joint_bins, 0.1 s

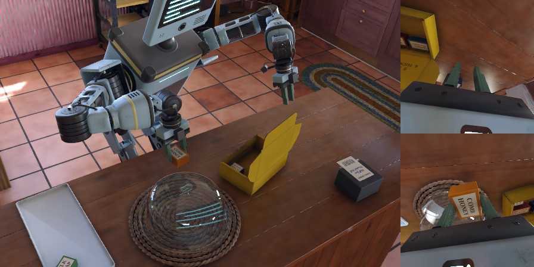R joints 140 59 -99 131 93 -87 78, 420 -242 125, 21 -2 -98, 10 99 1, 54. L joints 152 48 -111 104 96 -78 53, 558 256 192, 34 0 -94, 2 100 1, 30. Torso joints 395. Base. Camera 1181 -1027 1104, -50 60 -63, 74 67 5

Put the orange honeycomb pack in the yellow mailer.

125 112 130 119 128 130 131 123 128 128 128 128 128 128 128 69 128 128 128 128
